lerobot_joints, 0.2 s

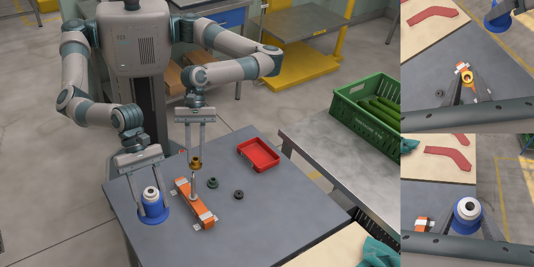R joints 82 0 -50 52 -139 78 23, 913 20 221, 60 18 -78, 29 -96 0, 57. L joints 94 37 -81 104 -114 82 59, 740 163 217, 56 -7 -83, -12 -99 0, 27. Torso joints 650. Base. Camera 1549 45 1049, -74 12 -66, 16 99 1
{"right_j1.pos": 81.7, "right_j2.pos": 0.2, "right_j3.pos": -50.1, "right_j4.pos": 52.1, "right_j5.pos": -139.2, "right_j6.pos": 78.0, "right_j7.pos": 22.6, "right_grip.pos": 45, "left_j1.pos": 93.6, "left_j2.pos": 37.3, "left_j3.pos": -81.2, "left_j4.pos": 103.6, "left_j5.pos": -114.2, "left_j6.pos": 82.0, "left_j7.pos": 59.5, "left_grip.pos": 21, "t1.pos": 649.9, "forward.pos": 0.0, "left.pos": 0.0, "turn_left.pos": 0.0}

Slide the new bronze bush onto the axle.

{"right_j1.pos": 81.9, "right_j2.pos": 0.2, "right_j3.pos": -50.1, "right_j4.pos": 52.3, "right_j5.pos": -139.1, "right_j6.pos": 78.3, "right_j7.pos": 22.7, "right_grip.pos": 38, "left_j1.pos": 94.1, "left_j2.pos": 35.1, "left_j3.pos": -81.9, "left_j4.pos": 100.1, "left_j5.pos": -114.6, "left_j6.pos": 80.9, "left_j7.pos": 58.4, "left_grip.pos": 14, "t1.pos": 648.7, "forward.pos": 0.0, "left.pos": -0.1, "turn_left.pos": 0.0}
